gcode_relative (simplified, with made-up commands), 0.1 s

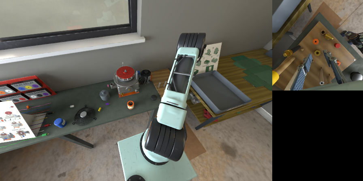R 429 -439 837, -1 0 -100, -84 55 1, 50. Base. Camera -9 111 1539, 57 -20 -79, -33 -94 0

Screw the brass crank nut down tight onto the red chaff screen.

G91 G1 X0.2 Y0.2 Z-6.5
